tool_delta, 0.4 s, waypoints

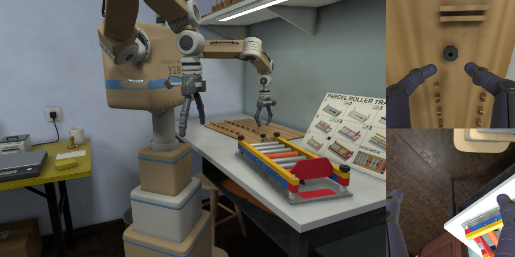R -5 183 764, 0 100 0, 40 0 91, 126, tips 0 -74 146, 0 74 147. L 378 339 1414, 0 100 0, -89 0 -46, 38, tips 0 28 146, 0 -27 146. Base. Camera 428, -1 24 97, 100 3 0

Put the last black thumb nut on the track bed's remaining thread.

R500500500i500500500 L501499554500500500501t500500500i500500500 B500500500
